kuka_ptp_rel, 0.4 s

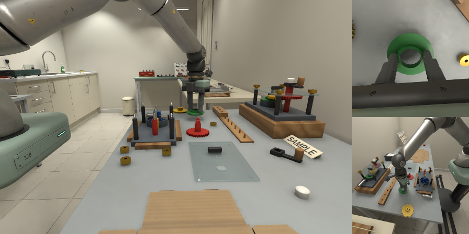R joints -20 54 22 73 -22 57 1, 578 347 847, 0 0 -100, 70 -71 0, 42. Torso joints 492. Base. Camera 451 -409 1029, 5 96 -28, 100 -6 -1

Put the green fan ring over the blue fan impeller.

PTP_REL {A1 3.86, A2 -13.87, A3 2.15, A4 13.80, A5 3.05, A6 0.01, A7 -0.03}
GRIP(1.5)
